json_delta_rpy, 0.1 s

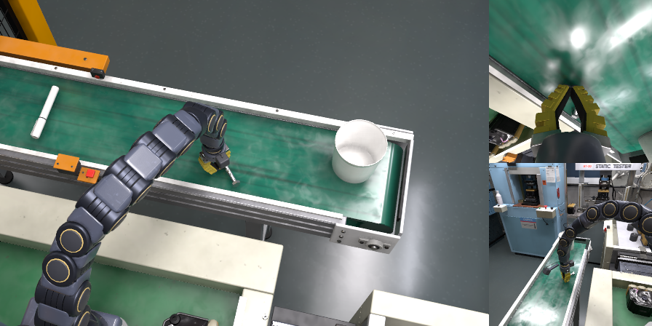R 428 -150 22, -1 -1 -100, 70 -71 0, 0. Camera -125 -337 1252, 42 9 -90, 22 -98 0

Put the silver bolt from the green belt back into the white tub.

{"arm": {"position": {"x": -1.6, "y": -5.3, "z": 10.4}, "rotation": {"roll": 0.1, "pitch": 0.0, "yaw": -0.8}, "grip": 0.31}}
